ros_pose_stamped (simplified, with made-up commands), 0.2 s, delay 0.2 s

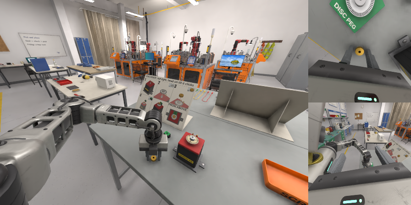R 275 -101 1294, 9 99 -8, 97 -7 23, 89. L 376 190 865, 0 0 -100, 47 -88 0, 38. Base. Camera 120 44 1301, 77 43 -47, 49 -87 0
right_pose: {position: {x: 0.2749, y: -0.1014, z: 1.2942}, orientation: {x: -0.483, y: -0.554, z: -0.550, w: 0.397}}
right_gripper: {position: 0.0893}
left_pose: {position: {x: 0.3757, y: 0.1902, z: 0.8650}, orientation: {x: 0.970, y: 0.243, z: 0.002, w: 0.001}}
left_gripper: {position: 0.0381}
base: {forward: 0.0000, left: 0.0000, turn_left: 0.000}

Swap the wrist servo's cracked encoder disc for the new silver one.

right_pose: {position: {x: 0.3193, y: -0.0635, z: 1.2490}, orientation: {x: -0.585, y: -0.514, z: -0.523, w: 0.347}}
right_gripper: {position: 0.0394}
left_pose: {position: {x: 0.3776, y: 0.1917, z: 0.8872}, orientation: {x: 0.975, y: 0.219, z: 0.027, w: 0.003}}
left_gripper: {position: 0.0473}
